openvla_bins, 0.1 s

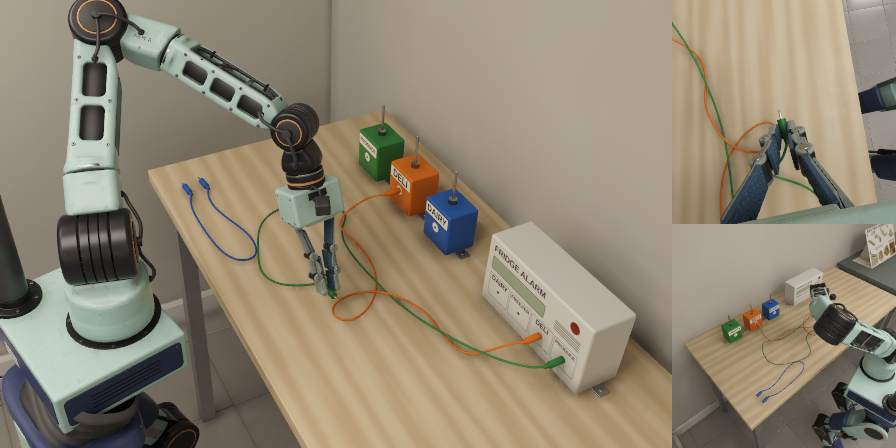R -16 99 1413, 18 92 36, -82 34 -46, 12. Base. Camera 1052, 2 -78 -62

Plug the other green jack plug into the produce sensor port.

127 117 143 127 118 120 0 128 128 128
